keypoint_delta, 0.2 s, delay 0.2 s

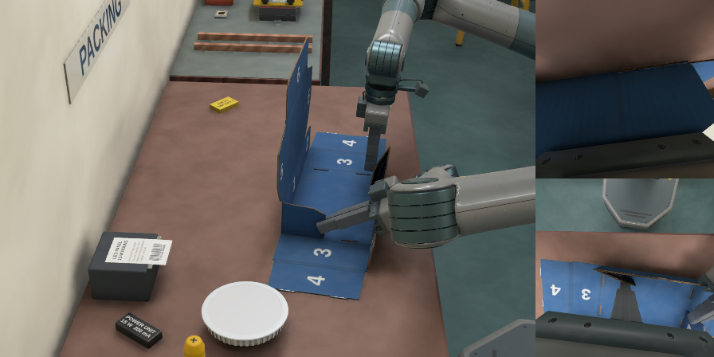R 227 972 1570, -5 100 1, -20 0 -98, 0. L 115 1003 1385, -86 49 17, -20 0 -98, 2. Base. Camera 1041, 0 54 84, 100 0 0

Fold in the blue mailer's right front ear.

R490464516501501495501500495 L499519497499496504497497496 B500500500
